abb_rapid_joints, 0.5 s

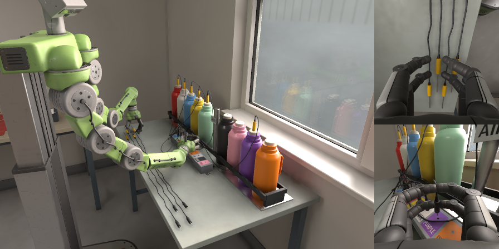R joints -34 19 13 39 135 -34 -32, 592 264 106, 55 84 -2, 84 -55 -1, 0, tips 18 -5 129, 18 4 129, -18 10 129, -18 -10 129. L joints 62 -2 41 65 51 -134 -1, 287 576 47, 1 -3 -100, -98 -19 -1, 21, tips 19 18 147, 18 -19 147, -18 -18 146, -18 18 146. Torso joints 686. Base. Camera 234 -1089 791, 22 89 -39, 97 -24 -1
T_ROB_R: MoveAbsJ [-33.7,19.2,12.5,38.7,135.3,-34.0,-31.9], vmax, fine, tool0;
T_ROB_R: g_MoveTo 0.0;
T_ROB_R: Set_thumb [17.9,-4.8,128.5];
T_ROB_R: Set_index [18.4,4.3,129.3];
T_ROB_R: Set_middle [-18.4,10.5,128.7];
T_ROB_R: Set_ring [-18.4,-10.4,128.6];
T_ROB_L: MoveAbsJ [62.3,-1.8,41.3,65.2,51.2,-133.9,-1.3], vmax, fine, tool0;
T_ROB_L: g_MoveTo 21.0;
T_ROB_L: Set_thumb [18.8,18.2,146.6];
T_ROB_L: Set_index [18.4,-18.7,146.7];
T_ROB_L: Set_middle [-18.4,-18.2,146.4];
T_ROB_L: Set_ring [-18.4,18.2,146.3];
Set_torso [685.8];
Set_base [0.0,0.0,0.0];

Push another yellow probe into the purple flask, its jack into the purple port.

T_ROB_R: Set_thumb [18.2,14.3,113.3];
T_ROB_R: Set_index [18.4,-24.4,102.7];
T_ROB_R: Set_middle [-18.4,-19.5,104.6];
T_ROB_R: Set_ring [-18.4,19.0,103.9];
T_ROB_L: MoveAbsJ [62.4,-1.9,40.0,66.7,48.1,-131.7,-3.8], vmax, fine, tool0;
T_ROB_L: g_MoveTo 20.7;
T_ROB_L: Set_thumb [18.8,19.0,146.6];
T_ROB_L: Set_index [18.4,-18.5,146.6];
T_ROB_L: Set_middle [-18.4,-18.2,146.5];
T_ROB_L: Set_ring [-18.4,17.9,146.2];
Set_base [0.0,-0.1,0.0];
